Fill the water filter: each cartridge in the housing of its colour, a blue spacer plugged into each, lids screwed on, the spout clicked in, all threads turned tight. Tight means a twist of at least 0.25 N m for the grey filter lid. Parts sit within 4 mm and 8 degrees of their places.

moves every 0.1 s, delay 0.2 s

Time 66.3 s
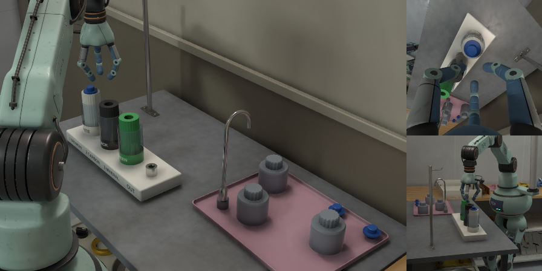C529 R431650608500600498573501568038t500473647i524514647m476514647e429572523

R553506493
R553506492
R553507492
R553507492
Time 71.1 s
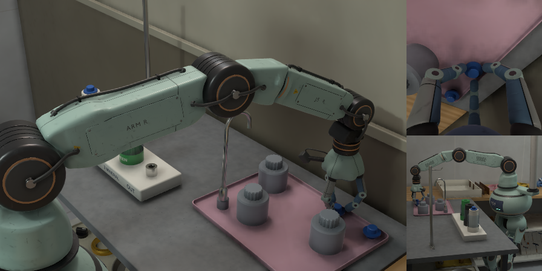C529 R581698523500600500572500569033t500476647i522513647m479512647e509604486

Rt500505500i496497500m505497500
Rt500506500i496497500m505497500
Rt500506500i495498500m506497500
Rt500505497i494497497m507496496
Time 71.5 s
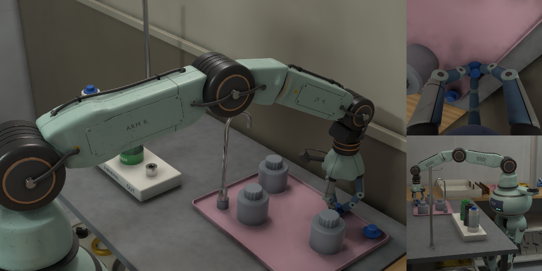C529 R581698523500600500572500569021t500483647i518510647m485509647e509604486

Rt500512493i484491491m517490489
Rt500519488i475486483m525485481
Rt500520488i474485482m526485481
hold
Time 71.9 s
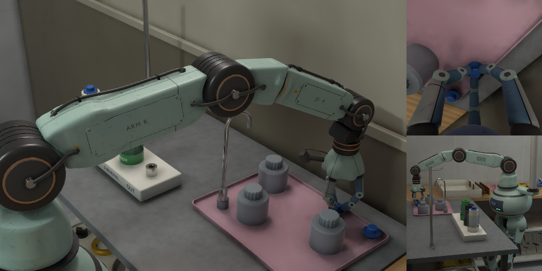C529 R581698523500600500572500569017t500485646i516509646m486508647e509604486

hold
R499487501
R497472503
R491462510
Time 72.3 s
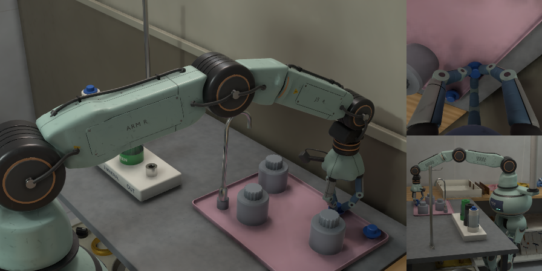C529 R581698523500600500572500569016t500486646i516509646m487508646e509604486

R483461518
R475468527
R469477535
R466484539
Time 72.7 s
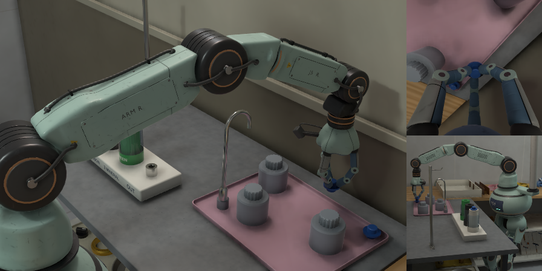C529 R578683527500600500572500569016t500486646i516509646m487508646e505593487

R466487539
R466488538500500500500
R465487539
R465488540
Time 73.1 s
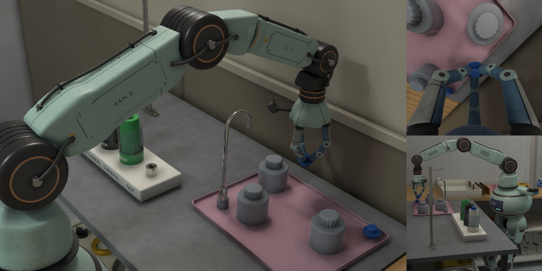C529 R563675543500600500572500569016t500486646i516509646m487508646e496584495

R466488539
R465489538500501500500
R464488537
R461488535
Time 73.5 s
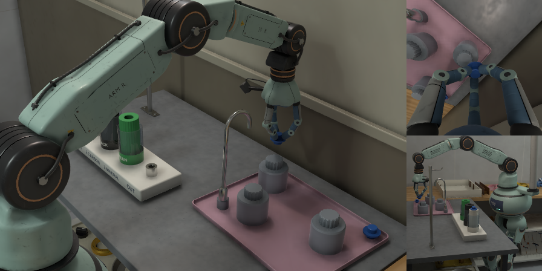C529 R546669562501600499573500569016t500486646i516509646m487508646e488581502

R459488532
R456489529
R455490525
R453490522
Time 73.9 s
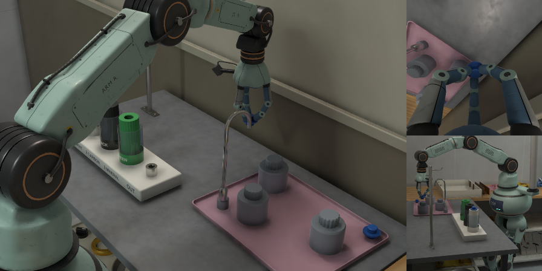C529 R529664577501600499573500568016t500486646i516509646m487508646e479579509

R451490519
R450491515500500500500
R448492512
R448493508
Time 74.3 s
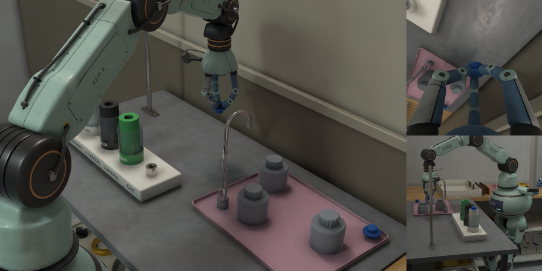C529 R508660586501600499573500568016t500486646i516509646m487508646e468573513

R447493506501500500500t500518490i474487483
R448493503
R446493502500500500500
R447493501
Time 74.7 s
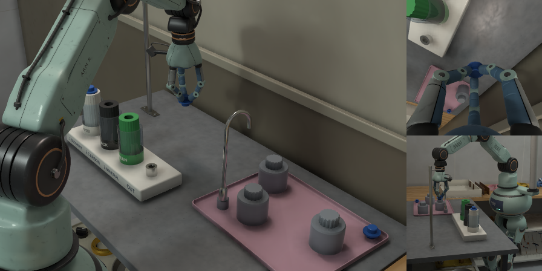C529 R485657589501600500573499568016t500486646i516509646m487508646e456565512

R447494501
R448494502
R446494502
R447494502
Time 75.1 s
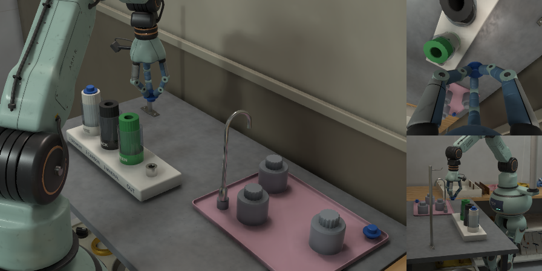C529 R462654589502600500573499568016t500486646i516509646m487508646e445558511

R449495501500500500500i474486482m527486481
R462502501
R477510501
R490509500
